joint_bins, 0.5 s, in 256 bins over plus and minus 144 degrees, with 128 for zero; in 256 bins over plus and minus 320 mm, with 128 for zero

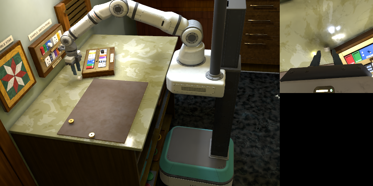R joints -8 60 63 0 56 -165, 750 100 68, 0 0 -100, -11 -99 0, 36. Torso joints 580. Base. Camera -88 1347 940, 27 -75 -60, -96 -26 -9

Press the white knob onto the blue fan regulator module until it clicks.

128 129 127 127 128 126 74 128 128 128 128
